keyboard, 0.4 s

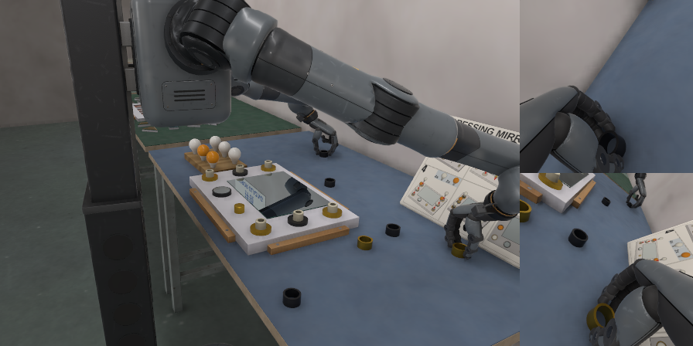R 471 486 796, -1 100 3, -20 -3 98, 28, tips 17 21 124, 25 66 125, 6 65 125, -13 41 66. L 264 487 1501, 3 100 0, -99 3 10, 28, tips 17 -21 124, 25 -66 125, 6 -65 125, -13 -40 66. Base. Camera 507, 0 36 93, 100 -1 0

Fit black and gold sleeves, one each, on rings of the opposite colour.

R> a7 r20 w2 q1 x17 thumb 1 9 -2 index -1 -5 -2 middle 0 -4 -2 ring 0 0 -4 L> a5 r21 s5 e1 x16 thumb 0 -7 -2 index -1 3 -1 middle 0 2 -1 ring 0 0 -4
